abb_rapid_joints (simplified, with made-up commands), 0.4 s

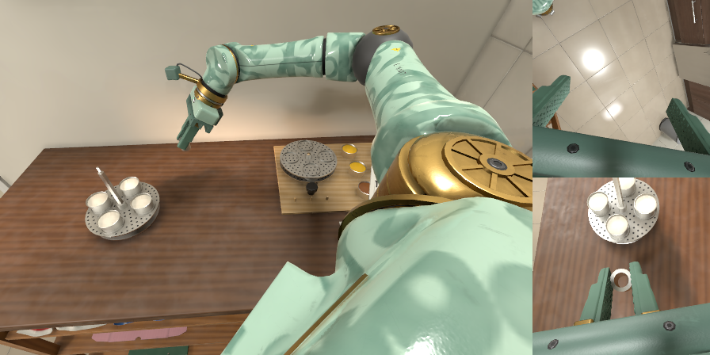R joints 97 68 -102 91 -80 58 -57, 539 -334 242, 37 50 -79, 80 -60 0, 21. L joints 134 24 -127 114 158 -113 108, 350 208 328, -19 48 -86, 4 88 48, 110. Torso joints 421. Base. Head -53 46. Camera 88 -66 610, 42 -56 -72, -80 -60 0
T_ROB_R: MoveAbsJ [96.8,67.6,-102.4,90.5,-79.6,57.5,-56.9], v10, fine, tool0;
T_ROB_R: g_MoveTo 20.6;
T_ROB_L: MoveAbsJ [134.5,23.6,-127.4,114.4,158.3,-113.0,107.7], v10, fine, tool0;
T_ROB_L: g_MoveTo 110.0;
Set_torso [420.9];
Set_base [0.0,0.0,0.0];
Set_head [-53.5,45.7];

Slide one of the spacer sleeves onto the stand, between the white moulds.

T_ROB_R: MoveAbsJ [96.9,67.7,-102.4,90.7,-79.6,57.5,-56.8], v300, fine, tool0;
T_ROB_R: g_MoveTo 10.8;
T_ROB_L: MoveAbsJ [134.5,23.7,-127.4,114.5,158.3,-113.0,107.7], v200, fine, tool0;
Set_base [46.2,37.3,3.5];
